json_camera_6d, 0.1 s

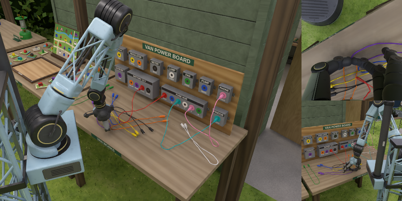R -259 156 1526, 8 73 68, -31 -63 71, 0, tips 0 -11 159, 30 96 176, 0 7 162, -30 96 176. Base. Camera 985, 1 -84 -54
{"arm": {"position": [-0.259, 0.156, 1.526], "rotation": [-0.947, 0.266, -0.182, -0.313, -0.625, 0.715], "gripper": 0.000, "thumb": [0.000, -0.011, 0.159], "index": [0.030, 0.096, 0.176], "middle": [0.000, 0.007, 0.162], "ring": [-0.030, 0.096, 0.176]}, "base": [0.000, 0.000, 0.000]}

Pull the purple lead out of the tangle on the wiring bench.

{"arm": {"position": [-0.256, 0.167, 1.523], "rotation": [-0.946, 0.268, -0.181, -0.313, -0.624, 0.716], "gripper": 0.008, "thumb": [0.000, -0.024, 0.158], "index": [0.030, 0.122, 0.160], "middle": [0.000, 0.021, 0.160], "ring": [-0.030, 0.120, 0.162]}, "base": [0.000, 0.000, 0.000]}
